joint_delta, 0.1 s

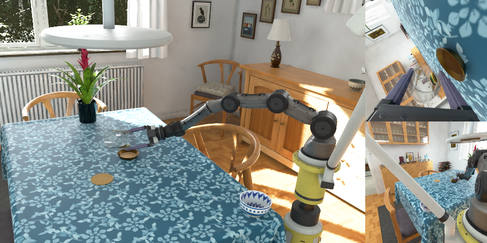R joints 11 71 22 39 -54 -39 -16, 800 -25 77, 90 35 -24, -39 47 -79, 67. Camera 222 1276 722, 23 -91 -36, -96 -26 5

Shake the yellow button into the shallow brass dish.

R473518489481511528490490
